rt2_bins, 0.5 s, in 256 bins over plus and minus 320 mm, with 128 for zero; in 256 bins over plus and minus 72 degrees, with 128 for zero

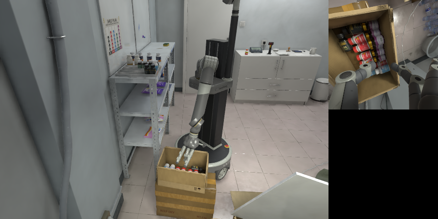R 547 343 614, 28 4 -96, 88 39 28, 39, tips 0 -32 176, 30 124 157, 0 30 178, -30 124 157. Base. Camera 1325 1140 1577, -53 -72 -46, -80 60 -3

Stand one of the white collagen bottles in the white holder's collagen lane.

0 123 131 127 148 139 75 189 128 128 128 128 128 128 128 128 128 128 128 128 128 128 128
